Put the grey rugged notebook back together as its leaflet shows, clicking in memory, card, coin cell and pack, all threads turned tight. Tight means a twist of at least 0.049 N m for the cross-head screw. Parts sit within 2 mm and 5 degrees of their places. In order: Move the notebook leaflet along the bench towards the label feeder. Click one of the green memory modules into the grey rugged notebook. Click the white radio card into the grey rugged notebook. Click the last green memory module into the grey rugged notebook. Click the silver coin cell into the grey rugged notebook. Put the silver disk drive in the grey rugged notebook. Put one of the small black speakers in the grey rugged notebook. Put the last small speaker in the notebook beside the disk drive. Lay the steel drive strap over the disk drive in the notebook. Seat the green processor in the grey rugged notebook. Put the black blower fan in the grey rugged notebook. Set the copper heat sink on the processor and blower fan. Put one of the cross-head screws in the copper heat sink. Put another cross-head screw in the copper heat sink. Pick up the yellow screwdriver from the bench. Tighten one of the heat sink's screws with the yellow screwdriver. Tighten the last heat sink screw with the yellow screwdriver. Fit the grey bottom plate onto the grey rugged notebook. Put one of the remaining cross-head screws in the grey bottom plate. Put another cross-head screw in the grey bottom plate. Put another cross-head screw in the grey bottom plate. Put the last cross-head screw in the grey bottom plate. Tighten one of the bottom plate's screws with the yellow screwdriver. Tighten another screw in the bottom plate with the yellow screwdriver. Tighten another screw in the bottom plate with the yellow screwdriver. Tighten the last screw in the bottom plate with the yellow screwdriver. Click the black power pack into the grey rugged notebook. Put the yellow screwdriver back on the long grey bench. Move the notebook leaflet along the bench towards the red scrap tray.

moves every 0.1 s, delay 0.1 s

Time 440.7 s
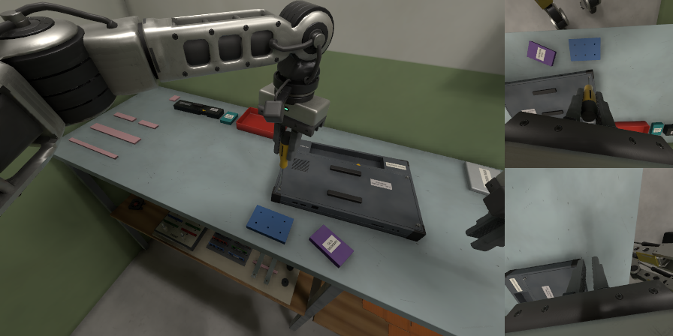C547 R600584289500600500472500404013e631522224 L519569329500600499418501557021e451517304

L501500500500446500500
L501500501500445500500
L502500501499445500500
L502500501500445500500
L501500501500445500500
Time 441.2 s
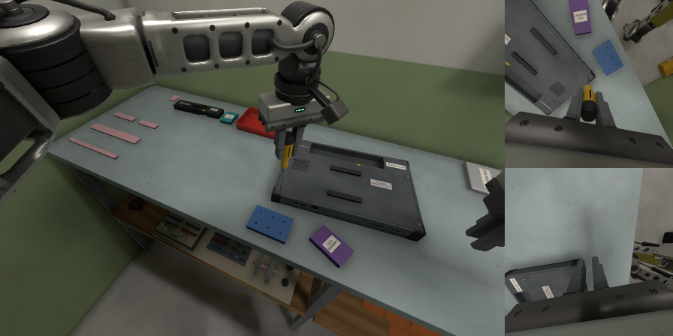C547 R600584289500600500472500404013e631522224 L519569329501600499408500460021e452515304

L501500501500446500500
L500499502500446500500
L500499502500445500500
L500500502500445500500
L500500501501445500500
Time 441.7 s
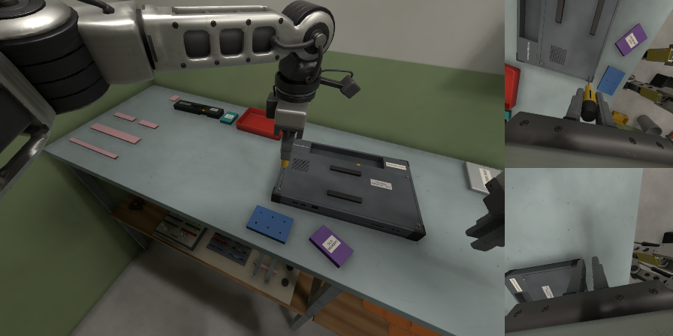C547 R600584289500600500472500404013e631522224 L520569330501600500475500403021e452513303

L499500501501445500500
L498500501500445500500
L498500501500445500500
L499500501500446500500
L499500500500446500500e502491498
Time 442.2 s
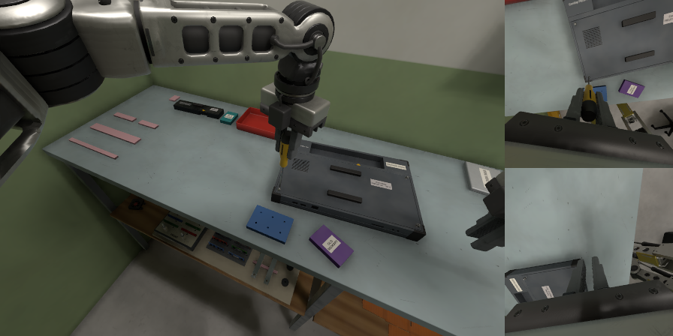C547 R600584289500600500472500404013e631522224 L519569331501600502577501436021e452511303

L499499500500445500500
L498500500500445500500
L498500500500445500500
L499500499500445500500
L500500499500449500500
